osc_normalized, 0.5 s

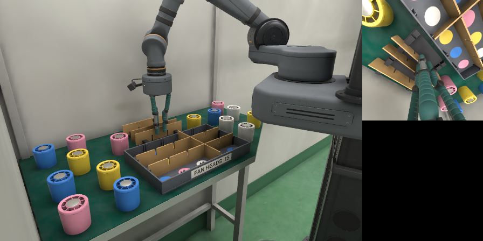R 496 91 44, 0 0 -100, -93 36 0, 21. Base. Camera 10 747 389, 48 -80 -36, -86 -51 -1

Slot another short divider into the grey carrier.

[-0.003, 0.001, 0.032, -0.001, 0.003, -0.002, 1.00, 0.000, 0.000, 0.000]
